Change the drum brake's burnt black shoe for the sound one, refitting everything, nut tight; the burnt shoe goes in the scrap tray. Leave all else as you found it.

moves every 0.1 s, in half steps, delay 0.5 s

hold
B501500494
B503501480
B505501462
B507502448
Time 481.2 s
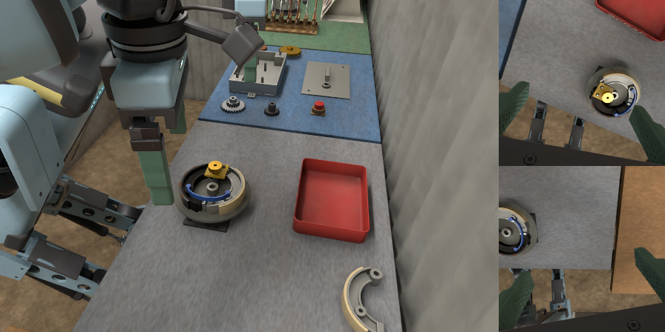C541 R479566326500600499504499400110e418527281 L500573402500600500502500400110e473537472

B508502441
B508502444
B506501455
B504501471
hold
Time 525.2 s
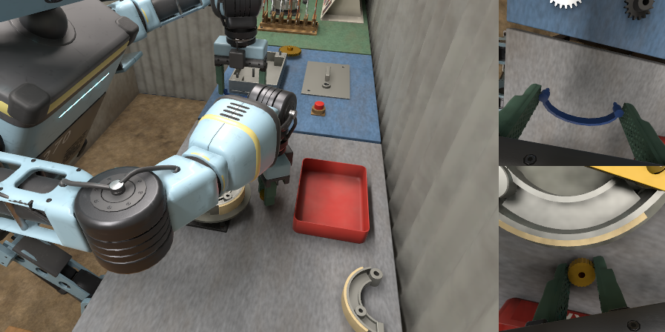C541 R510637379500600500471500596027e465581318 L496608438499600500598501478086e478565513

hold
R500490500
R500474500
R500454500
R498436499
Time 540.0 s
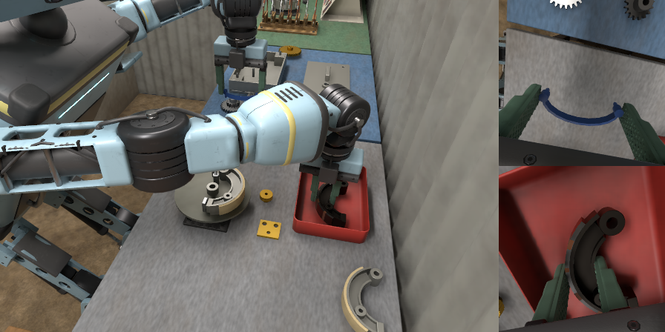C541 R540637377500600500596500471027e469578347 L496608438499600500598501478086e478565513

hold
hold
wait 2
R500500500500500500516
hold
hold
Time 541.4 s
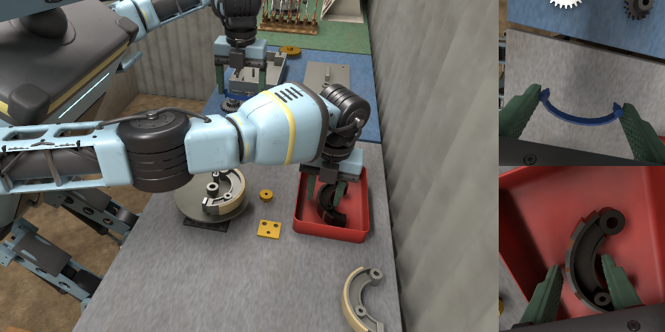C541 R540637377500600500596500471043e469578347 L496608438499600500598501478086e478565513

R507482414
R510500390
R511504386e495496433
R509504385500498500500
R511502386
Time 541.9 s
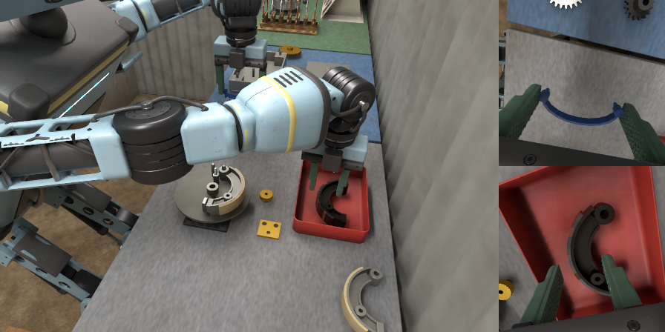C541 R540627375500600500596500471043e469573347 L496608438499600500598501478086e478565513

R508504394
R508502405
R506500430
R506500454
R502502478
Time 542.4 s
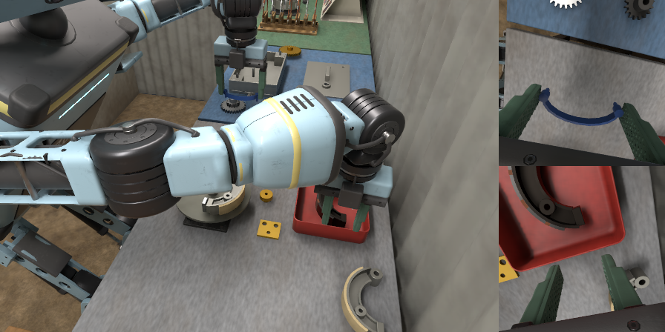C541 R542625348500600500596500471043e467571329 L496608438499600500598501478086e478565513

hold
hold
R500500500
hold
R499510497
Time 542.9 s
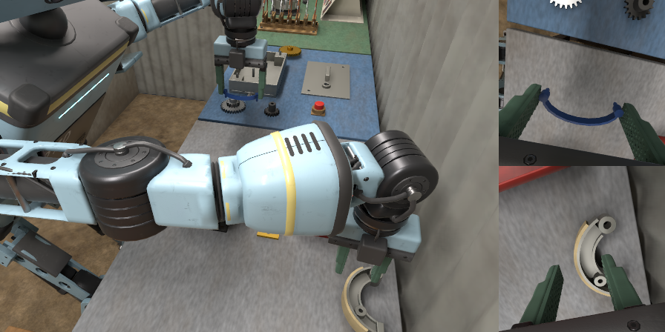C541 R544626326500600500596500472043e467573324 L496608438499600500598501478086e478565513

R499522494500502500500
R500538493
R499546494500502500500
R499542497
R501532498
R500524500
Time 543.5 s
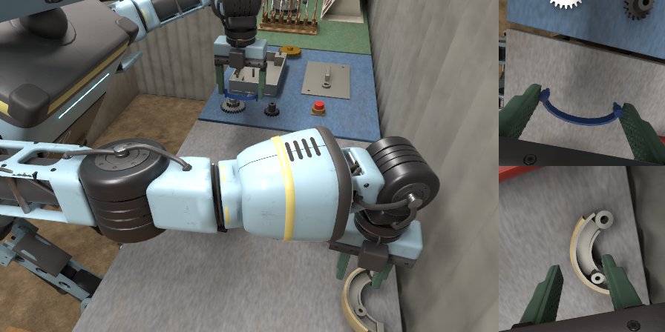C541 R543627324500600500596500471043e467574323 L496608438499600500598501478086e478565513

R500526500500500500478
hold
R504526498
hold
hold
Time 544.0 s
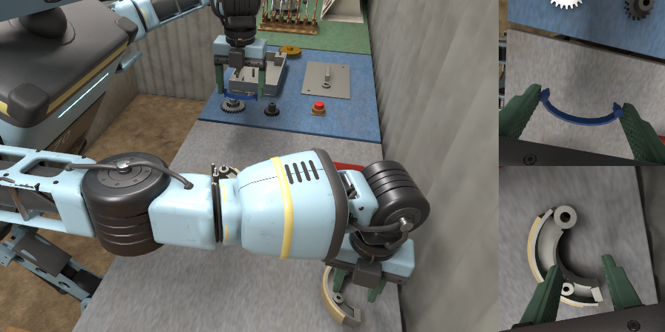C541 R543635323500600500595500470043e466578322 L495608438500600500598500478086e478565513

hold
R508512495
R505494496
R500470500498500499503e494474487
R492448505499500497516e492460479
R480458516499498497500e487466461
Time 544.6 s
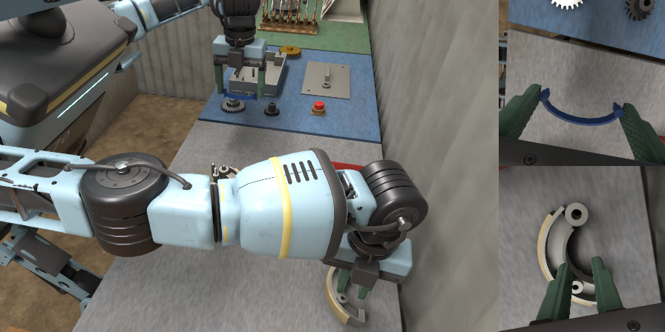C541 R542635324499600500596501470022e466578322 L495608438500600500598500478086e478565513

R474482522500498500506
R477500518
R484496514500498500500
hold
R496500502
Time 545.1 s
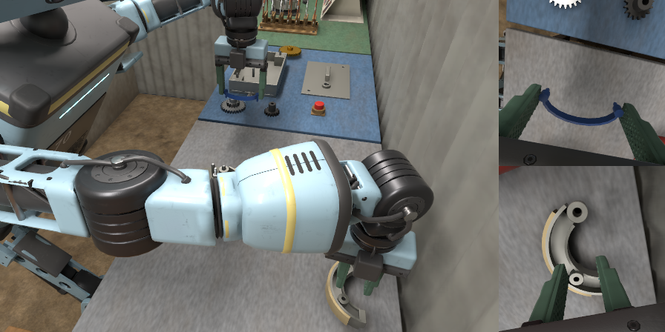C541 R542629324500600500595500470037e465574319 L496608438499600500598501478086e478564513

hold
hold
R503522499
R503544499
R503554499
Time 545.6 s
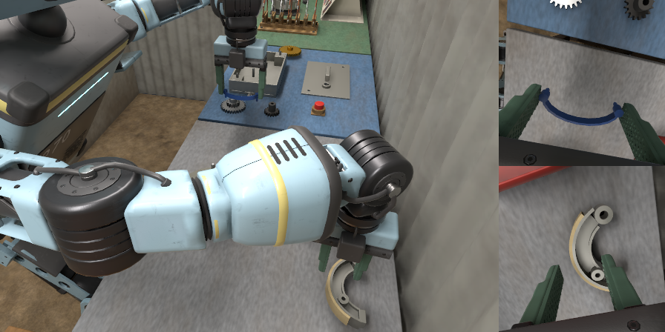C541 R537627328500600499596500472043e462571311 L495608438499600500598501478086e478564513

R503546499
R500528500
R500512500
R500502500
hold
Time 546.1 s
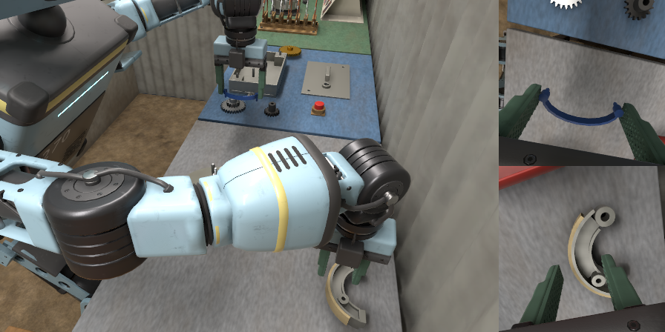C541 R537631328500600500596500472043e463574311 L495608438499600500598501478086e478564513

hold
R500500500500500500478
hold
hold
hold
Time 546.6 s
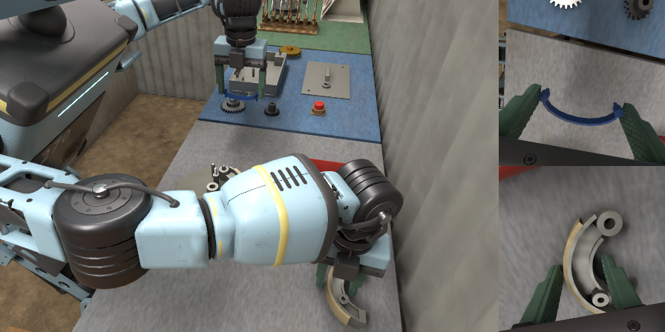C541 R537638328500600500596500472043e463577311 L496608438499600500598501478086e478564513

hold
R500500500500500500492
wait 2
R500486500
R500468500
R500448500
R497432501
R490416505e493452496
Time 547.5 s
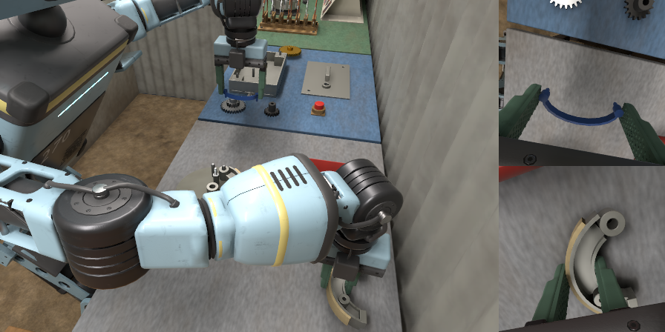C541 R537638328500600500596500472027e463577311 L496608438499600500598501478086e478564513

R479408515e486446489
R455436533e477456469
R433472550
R418498559
R410500568
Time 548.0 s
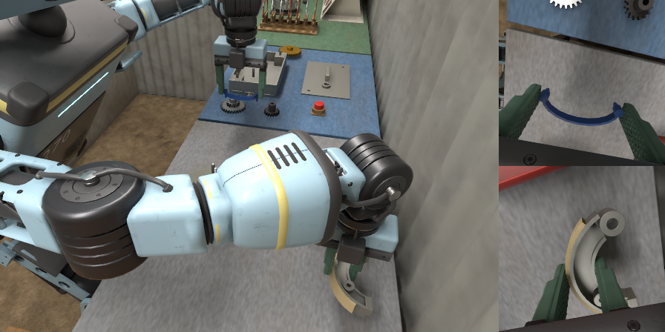C541 R537626328500600500596500472027e462573311 L496608438499600500598501478086e478564513

R404504574e479486470
R402504573500502500500e484484480
R401504575e489488488
R401504575e493488496
R403504576e500486507
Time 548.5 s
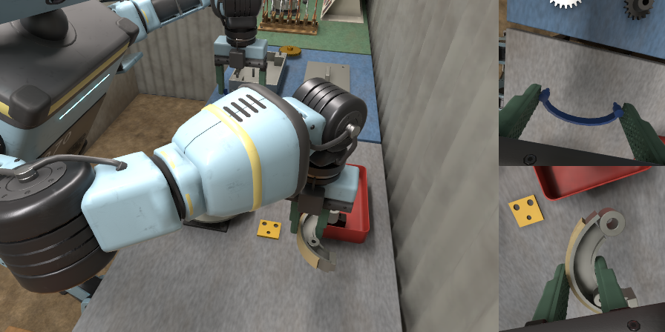C541 R521614341500600500596500472027e456563302 L496608438499600500598501478086e478565513

R400504576e505484515
R405504572e509486523
R413504566e512486529
R430504555e512488529
R452500538
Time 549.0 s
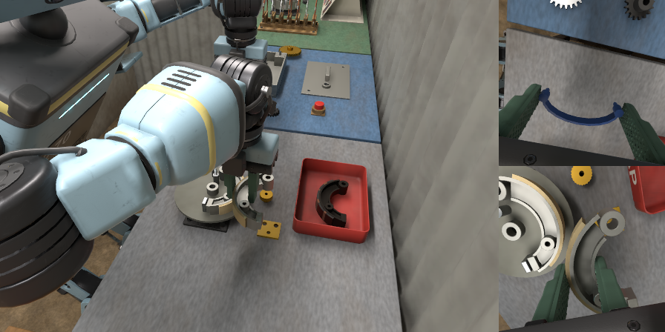C541 R495615361501600500596499471027e452559297 L496608438499600500598501478086e478565513

R472500522
hold
hold
hold
hold
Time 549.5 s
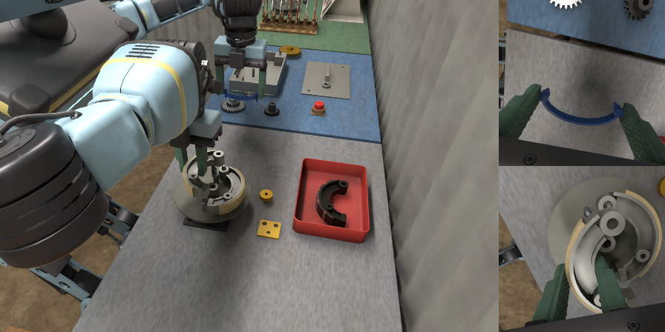C541 R473616378500600500596500471027e454555303 L496608438499600500598501478086e478565513

hold
R499502502500502500500
R499506502
R499510502500502500500
R500510500
R500510500
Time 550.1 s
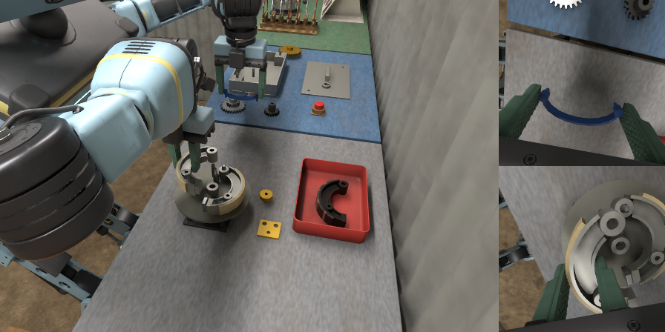C541 R470616380500600500596500471027e455555305 L496608438499600500598501478086e478565513

R500510500
R500512500
R500512500
R500510500
R500510500
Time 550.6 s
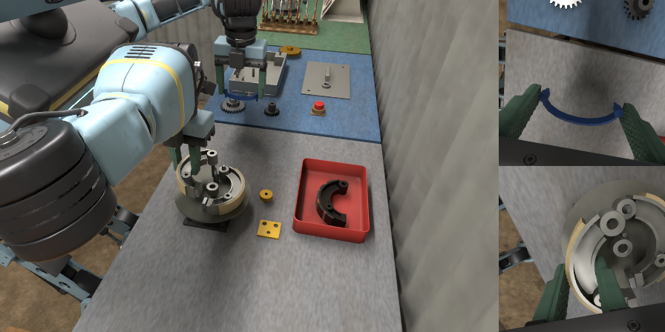C541 R470618380500600500595500470027e456556305 L496608438499600500598501478086e478565513

R500510500
R500510500
R500510500
R500512500500498500500
R501512498
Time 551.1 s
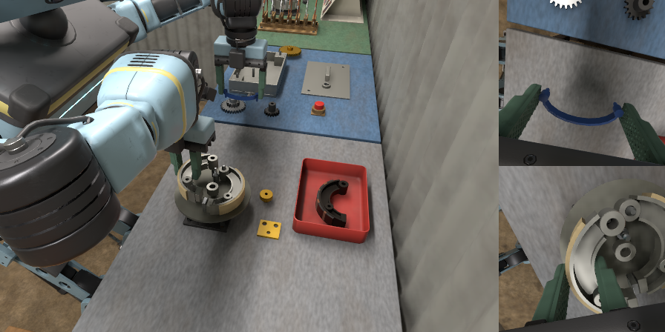C541 R470621380500600500595500470027e456557305 L496608438499600500598501478086e478565513

R501510498
R500510500
R500510500
R500510500
R500510500
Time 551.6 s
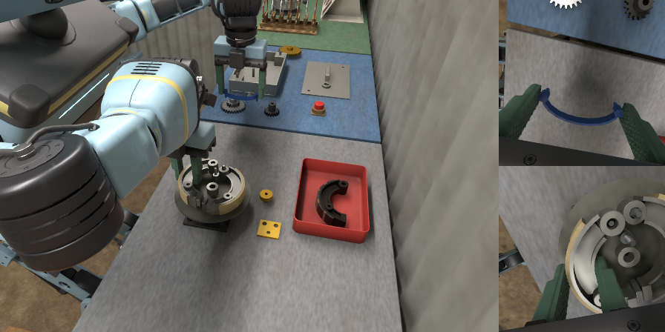C541 R470624380500600500596501471027e457559305 L496608438499600500598501478086e478565513

hold
R500500500
hold
hold
hold
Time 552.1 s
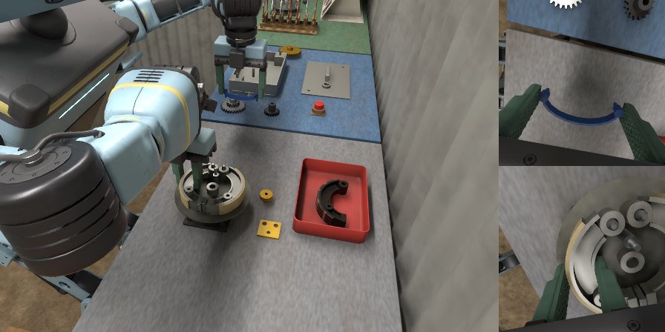C541 R470627380500600500596501471027e457561305 L496608438499600500598501478086e478565513

hold
hold
R500500500500500500516
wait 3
R500496500
R500478500
R504460498500496500500
R513448494500486500500
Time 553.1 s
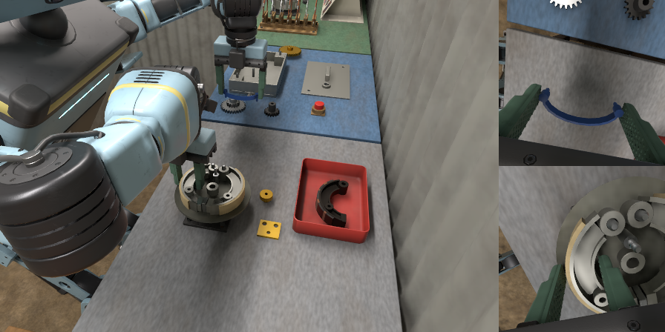C541 R470627380499600500596501471043e457561305 L496608438499600500598501478086e478565513

R527448487500470500503
R548464476500444500500
R564486470500422500503
R569498466499414502500e506542490
R572500465499414502500
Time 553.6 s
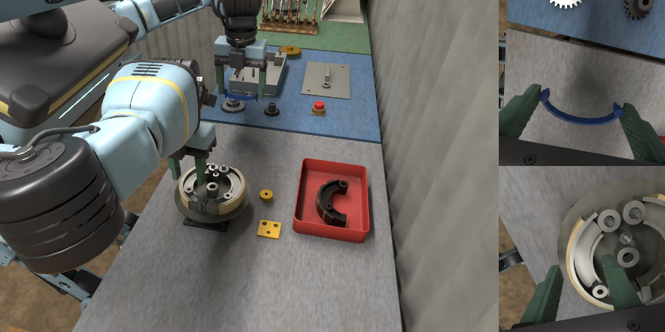C541 R471621379500600500596500473043e456558304 L496608438499600500598501478086e478565513

R572500465500414500500
R572500465498414499500
R572500465498412499505e506510506
R571502467500410500500e506510509
R565512468500418500500e508516510
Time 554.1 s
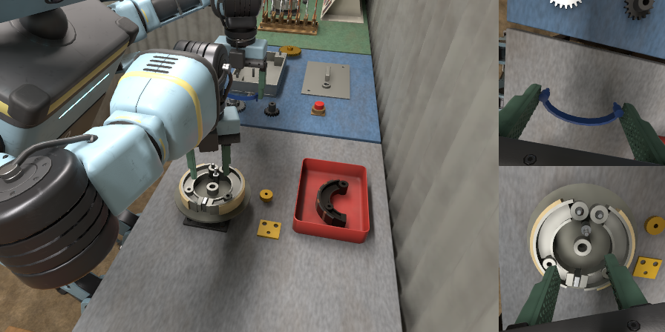C541 R484615373499600500597500526049e456563302 L496608438499600500598501478086e478565513

R545542477500444500500e505524503
R527564487501470498500
R513562494501486498500
R504544498
R500520500498500499500
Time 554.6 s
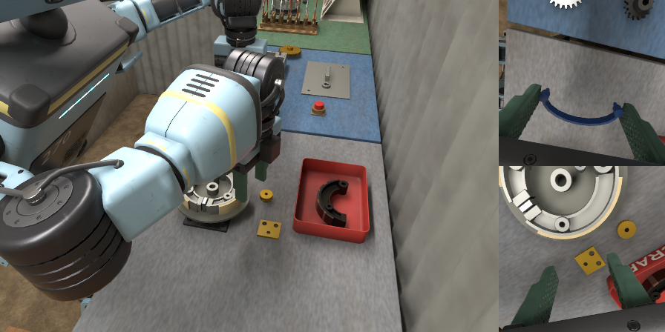C541 R504615363499600500548500588054e458568303 L496608438499600500598501478086e478565513

hold
hold
hold
R502520501
R502540501
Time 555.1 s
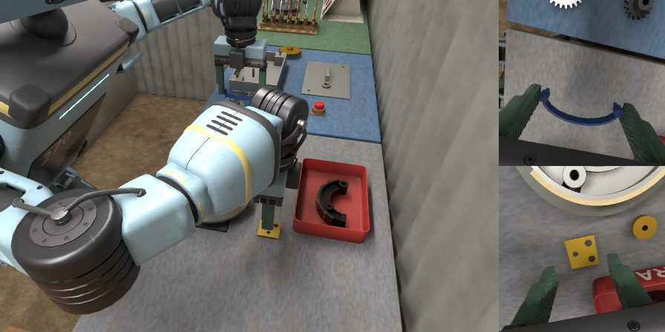C541 R511628359500600500520500598054e459576303 L496608438499600500598501478086e478565513

R502546501
R500540500
R500526500
R500510500
hold
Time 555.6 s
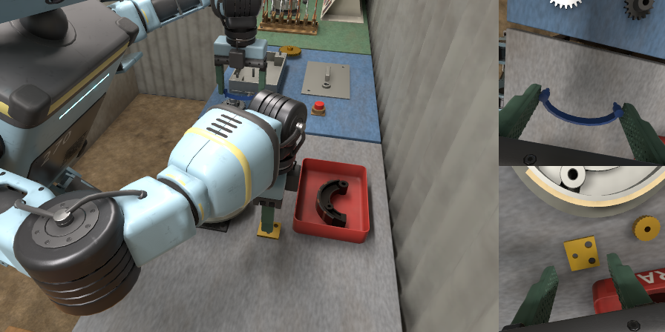C541 R511630359500600500521500598054e459577303 L496608438499600500598501478086e478565513

hold
R500500500500500500479
hold
hold
hold
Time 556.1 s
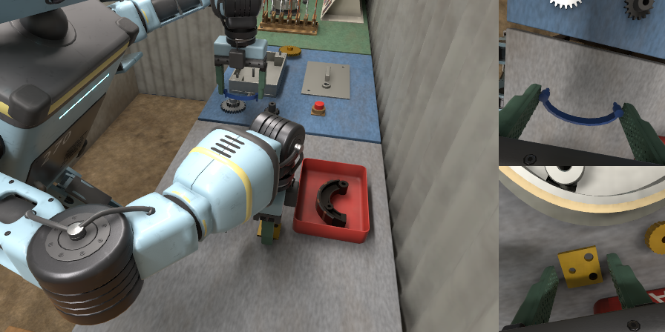C541 R511639359500600500521500598054e459581303 L496608438499600500598501478086e478565513

hold
R500500500500500500494
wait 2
R500482500
R500462500e498474499
R499438502e497464498
R496422502e497460501
R481414514e496454502
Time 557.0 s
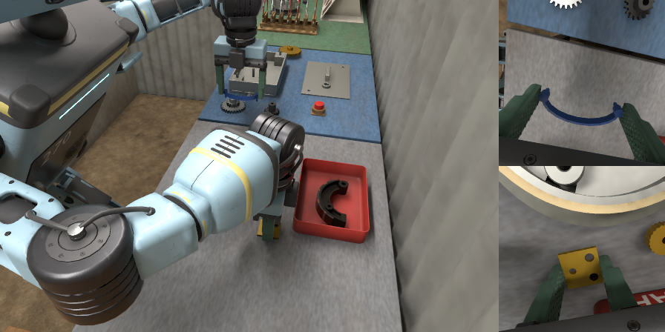C541 R511639359500600500521500598038e459581303 L496608438499600500598501478086e478565513

R464418534
R438452560
R418486578
R412504579e509490523
R421506573
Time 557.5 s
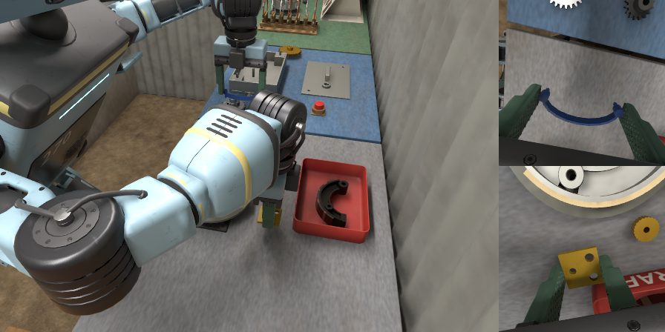C541 R511627360500600500521500598038e459575303 L496608438499600500598501478086e478565513

R441504555
R461504535
R483502515
hold
R500500500
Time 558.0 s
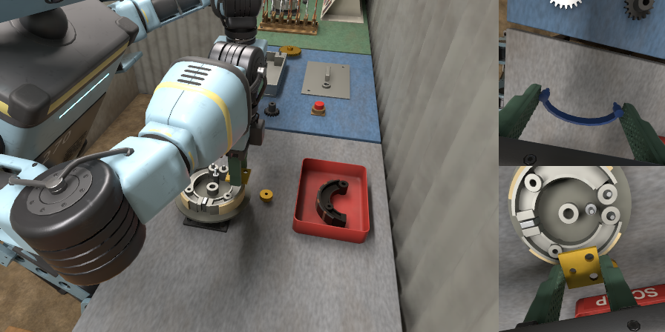C541 R494616376500600500521500598038e460568308 L496608438499600500598501478086e478565513

hold
hold
R500502500
R500506500
R500506500
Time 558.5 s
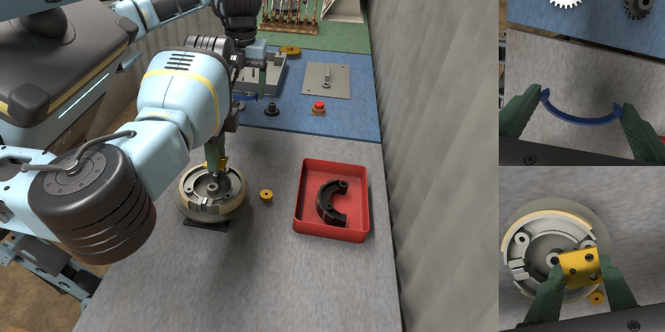C541 R484617384500600500521500598038e462568312 L496608438499600500598501478086e478565513

R503504499
R501506498
R500510500
R500512500
R500510500
R500510500
R500512500
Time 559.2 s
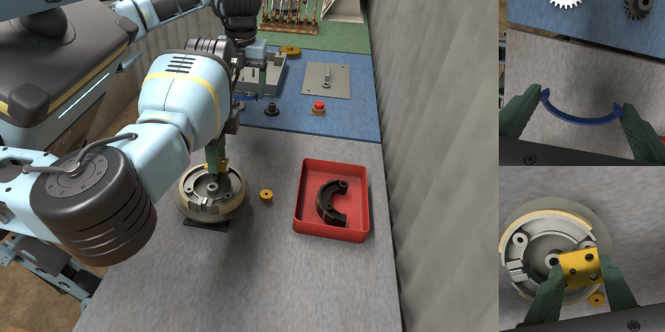C541 R485618384500600500521500598038e462568312 L496608438499600500598501478086e478565513

R500512500
R500510500
R500508500
hold
R500500500
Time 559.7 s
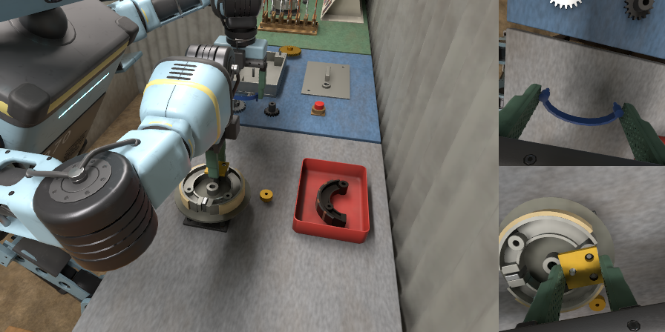C541 R485621384500600500521500598038e462570311 L496608438499600500598501478086e478565513

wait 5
R500500500500500500517
hold
hold
hold
R500494500
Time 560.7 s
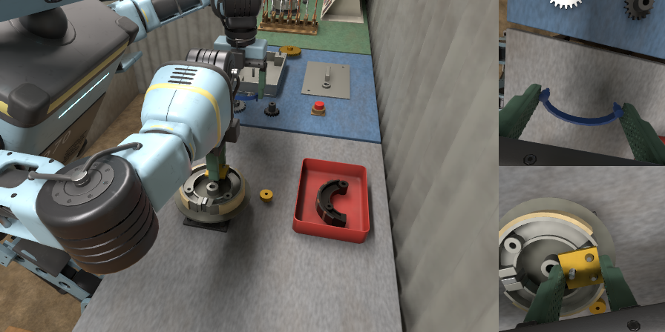C541 R485623384500600500521500598038e462571311 L496608438499600500598501478086e478565513

R500480500
R511468498500494500496
R542468493500476500500
R574474488500458500491
R599488482500442500500
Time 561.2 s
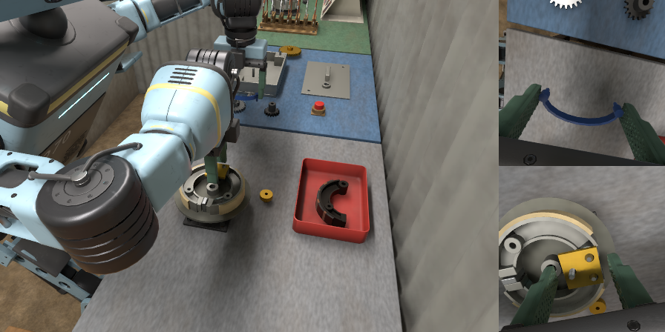C541 R485622384500600500521500598055e462571311 L496608438499600500598501478086e478565513

R600508480500440500500e512510529
R575538486500456500500e511520524
R545558493500476500500e505526510
R518554497501490498500
R506538499
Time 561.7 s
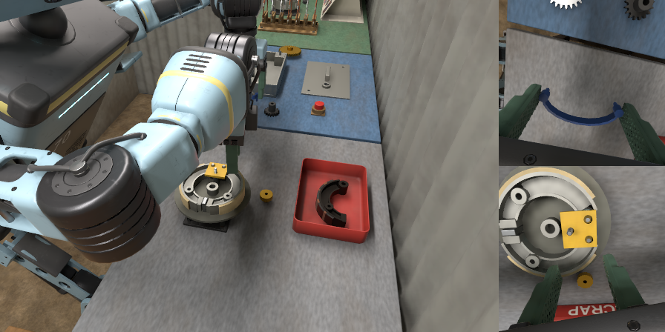C541 R496615382500600500499500600046e463569313 L496608438499600500598501478086e478565513

R500518500
R500506500498500499500
R500500500
hold
R500506500
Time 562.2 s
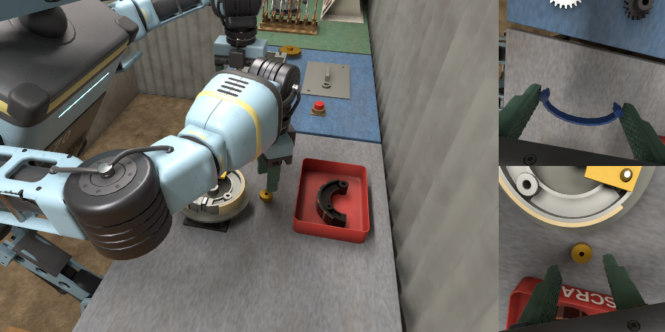C541 R510626379500600500470500596046e465574318 L496608438499600500598501478086e478565513

R500524500
R500540500
R500544500
R500536500
R500520500
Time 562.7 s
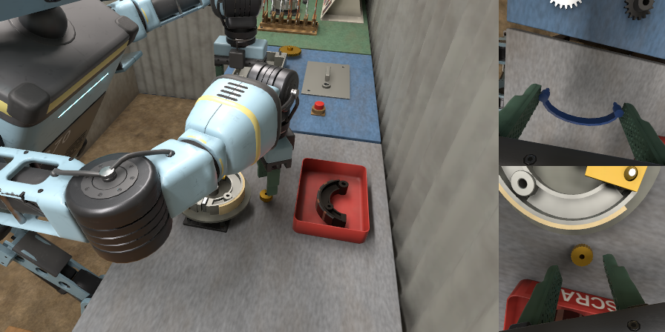C541 R510627379500600500470500596046e465575318 L496608438499600500598501478086e478565513

R500508500
hold
hold
R500500500500500500475
hold
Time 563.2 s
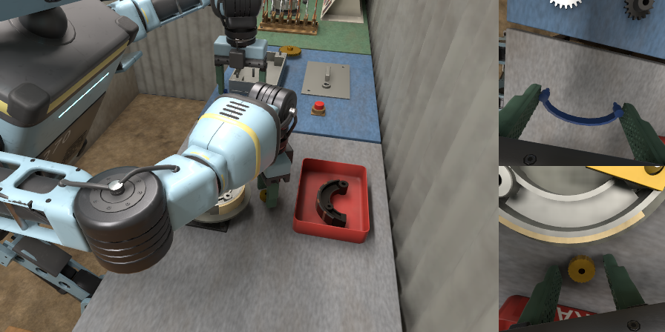C541 R510637379500600500470500596046e465580318 L496608438499600500598501478086e478565513

hold
hold
hold
hold
R500500500500500500494
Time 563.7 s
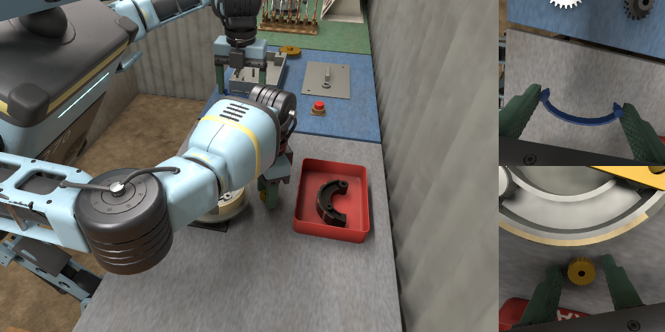C541 R510637379500600500470500596037e465581318 L496608438499600500598501478086e478565513

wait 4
R500482500
R499462502
R499438502
R497424501500498500500e497454501
R486418500500492500500
R468424501500480500500
R440454505499450502500
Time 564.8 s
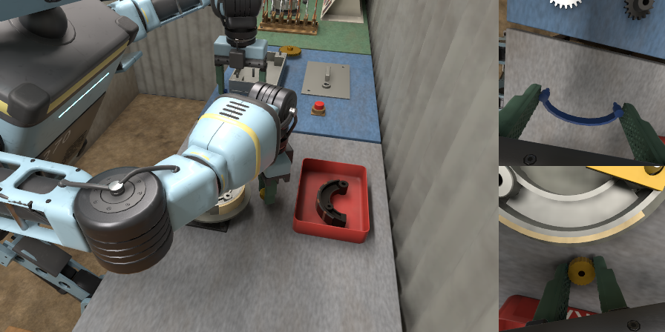C541 R510635379500600500470500596027e465580318 L496608438499600500598501478086e478565513

R416484509499426502500
R410502507499422502500e489500469
R421504505499434502500
R442504506501452503500
R462504504501468503500
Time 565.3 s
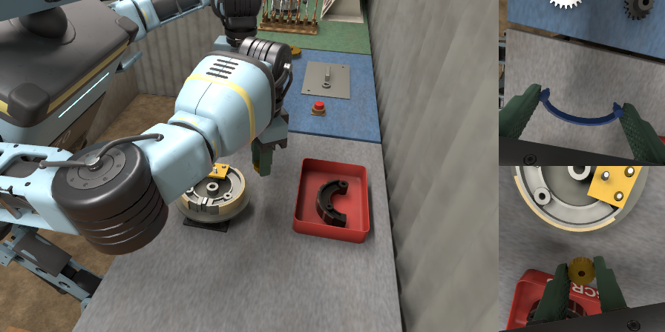C541 R505615380501600500459500591027e464570317 L496608438499600500598501478086e478565513

R482502503499484502500
hold
hold
hold
hold
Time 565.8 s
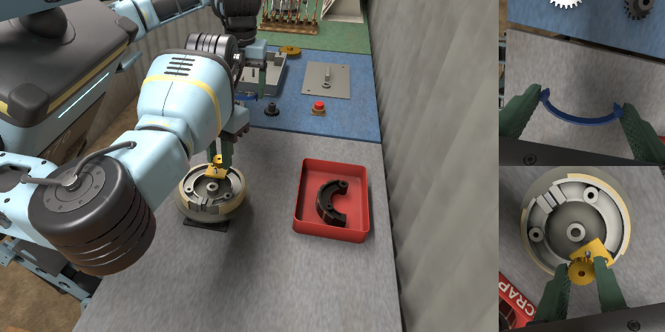C541 R485615382500600500415500553027e462570310 L495608438499600500598501478086e478565513

R500504500
R500506500
hold
R500504500
R500508500
R500512500
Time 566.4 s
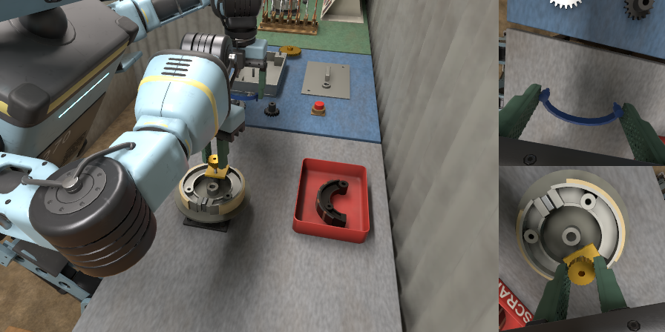C541 R484615382500600500413500549027e462571310 L496608438499600500598501478086e478565513

R500512500
R500512500
R500500500
hold
hold
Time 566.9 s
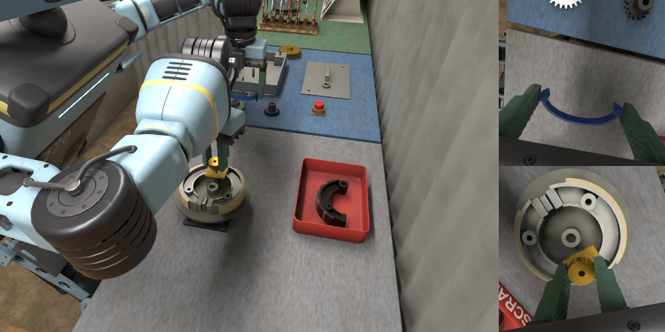C541 R484617382500600500413500549027e462572310 L496608438499600500598501478086e478565513

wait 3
R500500500500508500500
R502500501501546498500
R502500501501590498500
R502500501501610498500e498490499
R502500501501614498500
R500500500501614498500e496486495
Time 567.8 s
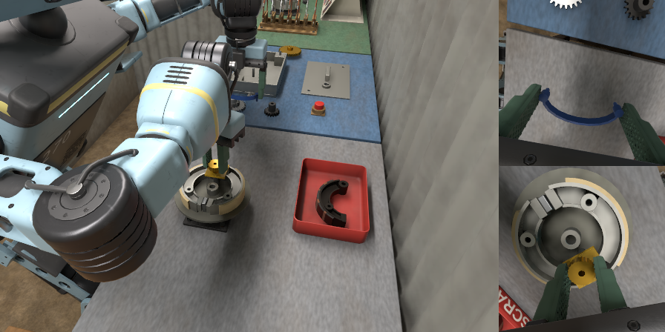C541 R484618382500600500413500549027e462573310 L496608438499600500598501478086e478565513

R500500500501614498500
R500500500499616497500
R500500500499616497500e498486499
R500500500501616498500
R500500500501616498500
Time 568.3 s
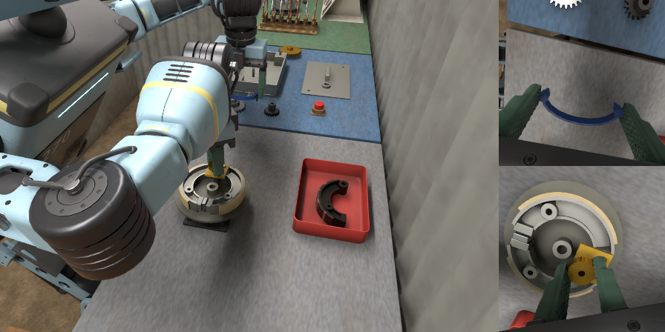C541 R484618382499600500472500596027e462571310 L496608438499600500598501478086e478564513

R500500500501614498500e497486501
R501500503502614497500
R501500503500614496500e496480500
R501500503499618497500
R501500503501620498500
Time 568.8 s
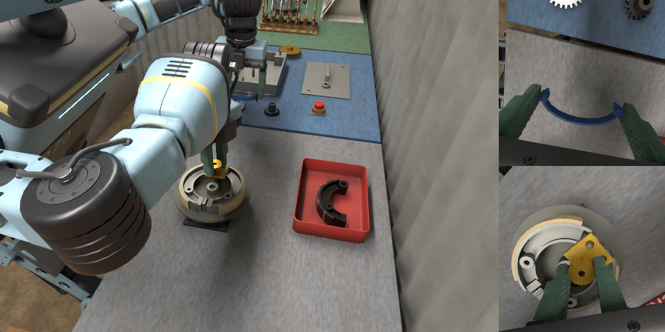C541 R484619382499600500571501571027e461568309 L495608438499600500598501478086e478565513

R502500501502620497500e496482500
R502500501500618496500
R501500503499620497500e496480502
R501500503501620498500
R502500501501620498500e495478504
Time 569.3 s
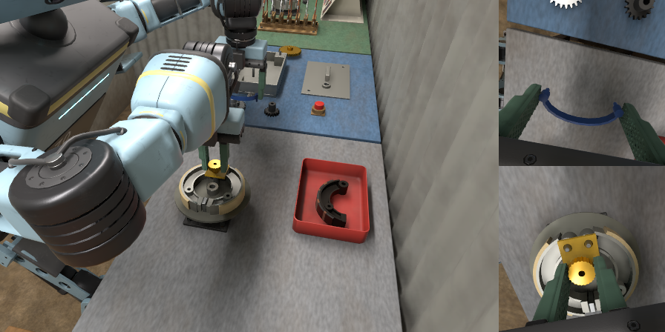C541 R484619382499600500596500471027e460564310 L495608438499600500598501478086e478565513

R502500501499620497500
R502500501499620497500e494474506
R502500501502622497500
R502500501502620497500
R502502501501574498510
